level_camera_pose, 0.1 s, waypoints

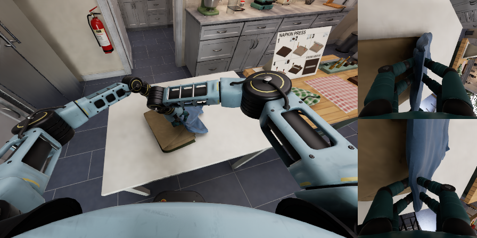R 12 495 353, 39 89 25, 75 -46 47, 1, tips 19 -12 129, 19 6 127, -19 9 129, -19 -10 129. L -72 495 494, 57 74 35, 64 -67 38, 5, tips 18 13 129, 19 -8 128, -19 -9 128, -19 11 129. Base. Head 0 54. Camera 622, 0 81 58, 100 0 0
R503624338539589525575454547001t500500500i500500500m500500500r500500500 L482624373557574535564433538005t500500500i500500500m500500500r500500500 B500500500 E500500

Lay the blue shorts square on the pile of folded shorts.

R503624338539589524575454547000t500520490i500473483m500470480r500531479 L482624373558574534564433538000t500479489i500529481m500529480r500469479 B490513500 E499500
